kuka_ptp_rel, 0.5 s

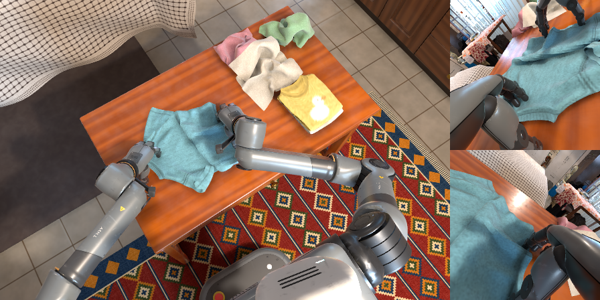R joints 21 43 -40 119 15 -82 60, 554 -162 777, 1 0 -100, 99 -11 1, 90, tips 17 -7 122, 28 94 126, 6 105 125, -18 105 121. L joints 52 64 -68 114 57 -42 25, 568 102 776, 1 -2 -100, -72 70 -2, 69, tips 17 -4 124, 27 -90 125, 6 -90 124, -16 -90 121. Torso joints 542. Base. Camera 143 74 1834, 32 -17 -93, -50 -87 -1

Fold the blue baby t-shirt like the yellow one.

R: GRIP(87.5)
L: PTP_REL {A1 -0.73, A2 2.90, A3 0.42, A4 0.57, A5 2.18, A6 1.32, A7 -2.77}
L: GRIP(69.2)
